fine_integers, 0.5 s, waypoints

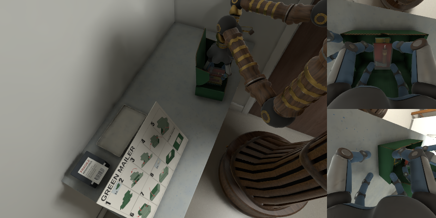R 606 45 69, -44 47 -77, 15 88 45, 88, tips 0 -54 179, 54 0 179, 0 54 179, -54 0 179. L 520 166 96, -1 0 -100, -100 3 1, 79, tips 0 55 178, 43 -1 178, 1 -44 178, -54 1 179. Base. Camera -21 723 972, 47 -19 -86, -48 -88 -7
60642,4539,6852,-552,-25751,-6742,8846,0,-5366,17871,5403,16,17907,-1,5440,17889,-5378,13,17892,51996,16608,9587,21811,-22501,-37,7917,0,5513,17836,4343,-52,17845,85,-4364,17805,-5384,96,17856,0,0,0

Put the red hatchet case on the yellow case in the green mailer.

60286,4570,5892,-572,-26030,-6528,7346,0,-5388,17876,4861,-882,17857,-532,4984,17827,-5310,34,17904,52238,17072,5659,21868,-22544,71,6491,0,5360,17786,4042,188,17795,-161,-4115,17756,-5084,-99,17807,1,-2,0
